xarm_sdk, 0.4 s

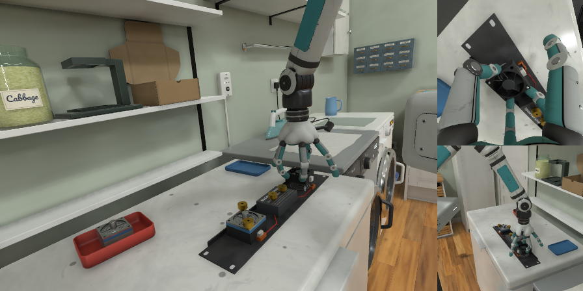R 543 87 48, 0 0 -100, -53 85 0, 61, tips 0 -39 146, 89 -29 145, 22 31 146, -23 31 146, -95 -31 143. Base. Camera -27 470 313, 94 -25 -24, -29 -95 -11
arm.set_servo_cartesian([543.2, 87.1, 48.3, -179.9, 0.0, -148.0])
arm.set_gripper_position(330)
arm.move_thumb(0.0, -39.2, 146.2)
arm.move_index(88.8, -28.9, 145.2)
arm.move_middle(22.3, 31.3, 146.0)
arm.move_ring(-22.5, 31.1, 146.1)
arm.move_little(-94.7, -31.0, 143.0)
base.move(0.0, 0.0, 0.0)

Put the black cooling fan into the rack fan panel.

arm.set_servo_cartesian([543.5, 87.4, 28.0, -179.8, 0.1, -148.0])
arm.set_gripper_position(340)
arm.move_thumb(0.0, -40.3, 146.3)
arm.move_index(88.9, -29.0, 145.1)
arm.move_middle(22.3, 32.4, 146.1)
arm.move_ring(-23.5, 32.3, 146.1)
arm.move_little(-94.6, -30.9, 143.1)
